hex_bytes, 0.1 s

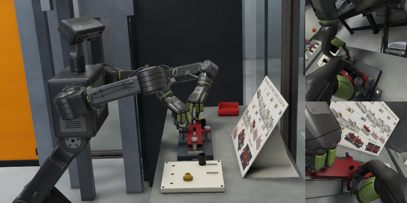R 78 615 1695, 0 100 1, 82 0 -58, 17, tips 16 30 124, 24 62 125, 6 62 125, -10 40 64, -21 39 58. L 144 613 1813, -1 100 1, 62 -1 79, 20, tips 15 -32 125, 24 -67 126, 7 -67 126, -10 -40 66, -21 -39 60. Base. Camera 703, -2 28 96, 100 7 0

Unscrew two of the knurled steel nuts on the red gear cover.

8047FE7FA8057FA5B4FB38008008008008008008008008008018007E98088077E98008008008007FA5B1FAD7FF7D57F17FB8167F98008157FA8008007F38068007F2800800800
